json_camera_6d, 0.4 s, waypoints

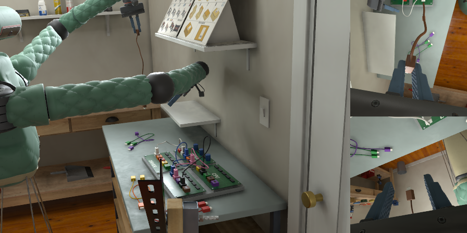R -21 -70 1938, -67 71 22, -2 28 -96, 51. L -183 -418 1927, 21 92 33, -97 24 -6, 13. Base. Camera 745, -5 -96 -28
{"right": {"position": [-0.021, -0.070, 1.938], "rotation": [0.745, 0.646, 0.169, -0.025, 0.279, -0.960], "gripper": 0.051}, "left": {"position": [-0.183, -0.418, 1.927], "rotation": [0.131, 0.309, -0.942, -0.969, 0.240, -0.056], "gripper": 0.013}, "base": [0.000, 0.000, 0.000]}

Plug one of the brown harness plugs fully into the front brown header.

{"right": {"position": [-0.117, -0.068, 1.963], "rotation": [0.738, 0.622, 0.262, 0.111, 0.271, -0.956], "gripper": 0.051}, "left": {"position": [-0.183, -0.419, 1.927], "rotation": [0.131, 0.308, -0.942, -0.969, 0.240, -0.056], "gripper": 0.000}, "base": [0.000, 0.000, 0.000]}
